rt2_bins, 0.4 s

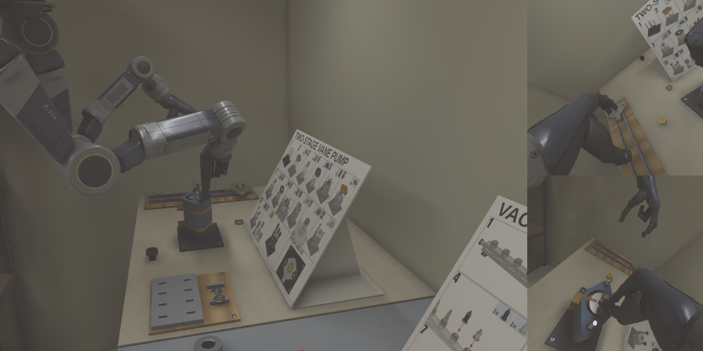R 465 93 983, -15 11 -98, 2 99 10, 0, tips 16 36 124, 17 51 125, 6 45 63, -10 43 56, -22 42 51. L 434 343 1068, 1 -1 -100, -100 0 -1, 81, tips 15 1 124, 24 -95 125, 6 -95 125, -10 -41 66, -21 -39 60. Base. Camera 383 -959 1308, 21 94 -27, 97 -22 -2

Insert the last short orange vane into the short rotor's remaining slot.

0 126 127 127 125 112 130 255 128 128 128 128 128 128 128 128 128 128 128 128 128 128 128 128 128 128 128 128 128 40 128 128 128 128 128 128 128 128 128 128 128 128 128 128 128 128 128 128
